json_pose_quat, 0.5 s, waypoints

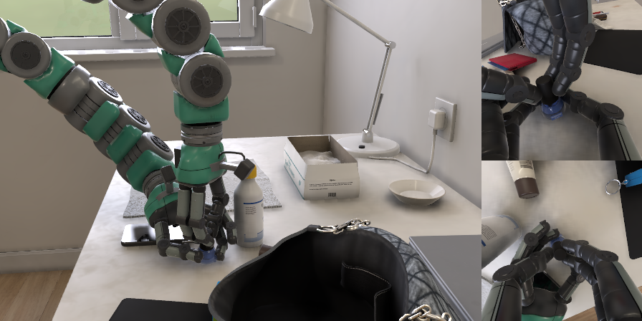R 661 -385 49, -1 0 -100, -81 -59 0, 8, tips 0 -18 144, 12 7 146, -12 7 146. L 650 -390 20, 7 -92 -38, -98 1 -21, 27, tips 0 5 139, 12 -51 147, -12 -27 148. Camera 407 -1041 390, 41 86 -30, 90 -44 -2
{"right": {"position": [0.661, -0.385, 0.049], "rotation": [0.001, 0.891, -0.454, -0.003], "gripper": 0.008, "thumb": [0.000, -0.018, 0.144], "index": [0.012, 0.007, 0.146], "middle": [-0.012, 0.007, 0.146]}, "left": {"position": [0.650, -0.390, 0.020], "rotation": [0.328, 0.540, -0.630, 0.451], "gripper": 0.027, "thumb": [0.000, 0.005, 0.139], "index": [0.012, -0.051, 0.147], "middle": [-0.012, -0.027, 0.148]}}

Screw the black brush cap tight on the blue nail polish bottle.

{"right": {"position": [0.662, -0.386, 0.048], "rotation": [0.000, 0.844, -0.536, -0.002], "gripper": 0.000, "thumb": [0.000, 0.002, 0.135], "index": [0.012, -0.010, 0.137], "middle": [-0.012, -0.009, 0.138]}, "left": {"position": [0.650, -0.388, 0.019], "rotation": [0.327, 0.542, -0.630, 0.451], "gripper": 0.035, "thumb": [0.000, 0.024, 0.146], "middle": [-0.012, -0.004, 0.140]}}
